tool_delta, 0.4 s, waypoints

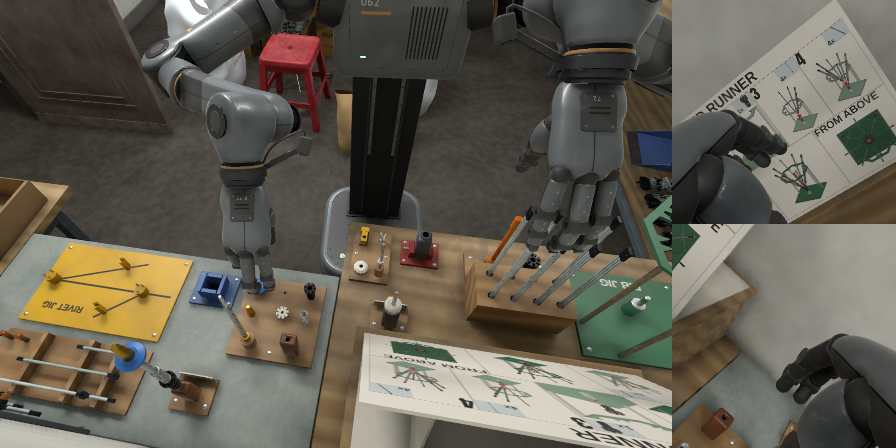R -119 517 296, 1 100 -1, -2 -1 -100, 70, tips 17 3 125, 27 89 125, 6 91 125, -13 40 67. L 234 349 280, 0 100 0, 8 0 100, 96, tips 17 13 122, 29 -106 123, 6 -107 125, -18 -107 121. Base. Camera 778, -1 82 58, 100 1 0

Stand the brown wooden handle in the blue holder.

R511543601498501505480t500512498i499490500m500489500r500500500 L500500500 B500500500
